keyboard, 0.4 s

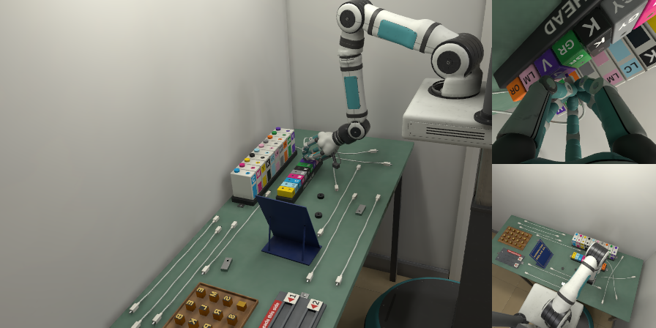R 155 887 1675, -74 55 39, -48 -84 27, 3, tips 0 -6 141, 12 -3 147, 8 8 144, -9 8 144, -12 -3 148. Base. Camera 1775, -5 48 88, 99 10 0

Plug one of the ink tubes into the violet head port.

> d3 f9 s2 i1 j2 x3 thumb 0 5 -3 index -7 2 -7 middle -5 -7 -7 ring 4 -6 -6 little 7 2 -8
